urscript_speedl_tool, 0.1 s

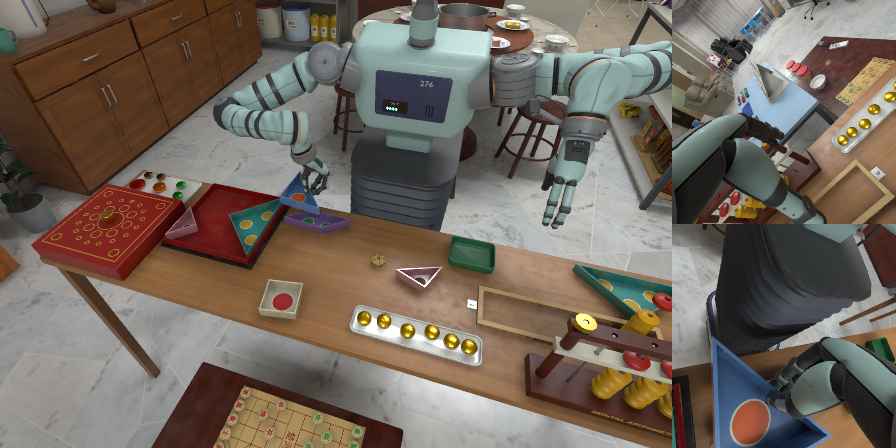R -76 622 771, -32 94 -9, 91 34 26, 0, tips 13 31 104, 18 43 105, 3 45 105. L 370 426 487, 0 100 0, 31 0 95, 81, tips 13 10 103, 18 -89 104, 3 -90 105. Base. Camera 727, -1 70 72, 100 1 0

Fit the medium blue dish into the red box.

speedl(in_tool([0.069, -0.163, 0.054, -0.01, 0.34, 0.90]), a=5) # right
rq_move(255) # right
set_thumb([0.000, 0.000, 0.000]) # right
set_index([0.000, 0.000, 0.000]) # right
set_middle([0.000, 0.000, 0.000]) # right
speedl(in_tool([0.000, 0.000, 0.000, 0.00, 0.00, 0.00]), a=5) # left
rq_move(0) # left
set_thumb([0.000, 0.000, 0.000]) # left
set_index([0.000, 0.000, 0.000]) # left
set_middle([0.000, 0.000, 0.000]) # left
set_base([0.000, 0.000, 0.00])
